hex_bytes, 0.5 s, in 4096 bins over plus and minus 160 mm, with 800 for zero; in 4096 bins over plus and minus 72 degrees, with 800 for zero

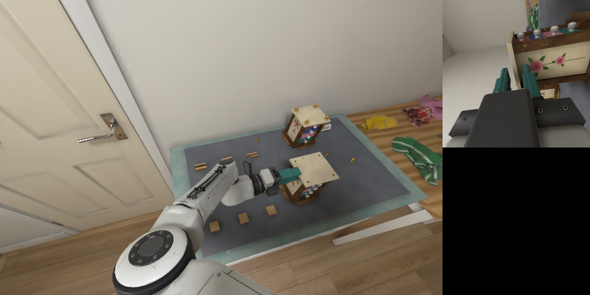R 247 520 278, 97 -1 26, 1 100 0, 26. Base. Camera 680, 0 80 60, 100 0 0

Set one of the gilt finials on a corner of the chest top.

81B5518577847D271CB94800800800
